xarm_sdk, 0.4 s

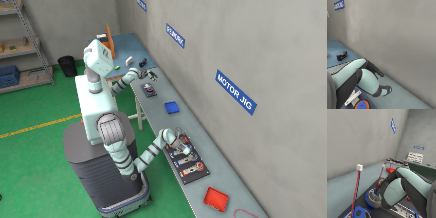R 461 -322 50, 61 -18 -77, 7 -96 27, 0, tips 18 37 68, 14 42 105, 5 37 62. L 489 336 161, 69 -40 -61, -50 -87 0, 18, tips 13 -18 105, 12 -61 106, 5 -36 62. Base. Camera 33 -860 1080, 28 65 -70, 92 -40 0
right.set_servo_cartesian([460.6, -321.8, 49.7, 160.7, -35.2, 15.4])
right.set_gripper_position(0)
right.move_thumb(17.9, 36.7, 67.5)
right.move_index(14.2, 41.7, 105.0)
right.move_middle(5.1, 36.9, 62.4)
left.set_servo_cartesian([489.5, 336.1, 160.9, -180.0, -52.6, -30.0])
left.set_gripper_position(188)
left.move_thumb(12.5, -18.3, 104.5)
left.move_index(12.5, -61.2, 105.9)
left.move_middle(5.3, -36.4, 62.4)
base.move(0.0, 0.0, 0.0)

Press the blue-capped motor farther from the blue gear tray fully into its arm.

right.set_servo_cartesian([461.9, -322.6, 37.8, 160.9, -35.0, 15.2])
right.move_thumb(17.9, 36.8, 67.6)
right.move_index(14.2, 40.7, 105.0)
right.move_middle(5.1, 37.0, 62.6)
left.set_servo_cartesian([489.1, 336.6, 160.8, -179.9, -52.5, -30.0])
left.set_gripper_position(189)
left.move_thumb(12.4, -18.4, 104.5)
left.move_index(12.3, -60.9, 105.9)
left.move_middle(5.2, -36.5, 62.6)
base.move(-0.1, 0.1, 0.0)
